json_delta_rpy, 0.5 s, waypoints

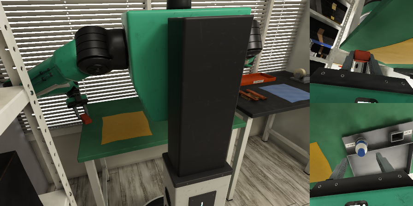R 518 -177 193, -1 0 -100, 0 -100 0, 77. L 466 417 77, -66 -29 -69, 46 -88 -8, 38. Base. Camera -478 202 580, 87 -20 -45, -24 -97 -3

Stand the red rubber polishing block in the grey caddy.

{"right": {"position": {"x": 0.1, "y": -0.4, "z": -0.3}, "rotation": {"roll": 0.1, "pitch": 0.0, "yaw": 0.0}}, "left": {"position": {"x": -9.8, "y": -91.0, "z": 62.5}, "rotation": {"roll": 17.4, "pitch": -12.8, "yaw": -27.2}, "grip": 0.00}}
